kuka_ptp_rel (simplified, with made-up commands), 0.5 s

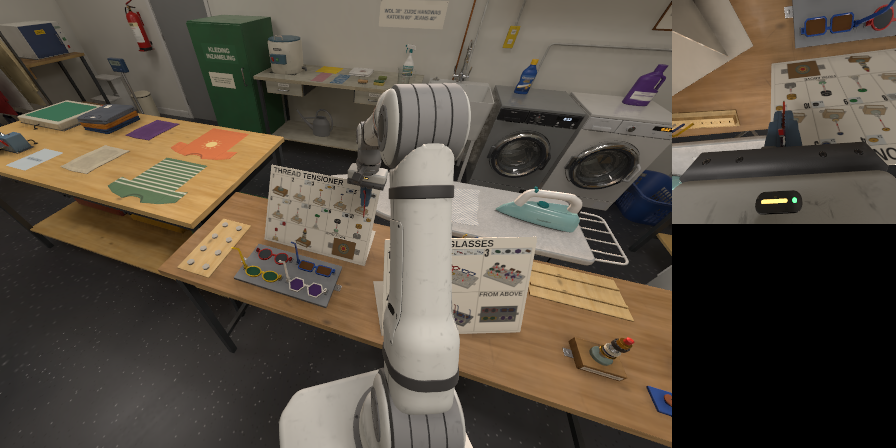R joints 11 31 92 -1 57 23, 620 -107 1105, 0 -1 -100, 55 84 -1, 3. Torso joints 601. Base. Head -13 44. Camera 4 132 1637, 70 -16 -69, -22 -97 0

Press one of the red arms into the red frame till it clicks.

PTP_REL {A1 -11.49, A2 4.58, A3 -2.36, A4 0.21, A5 -2.21, A6 10.93}
GRIP(0.0)
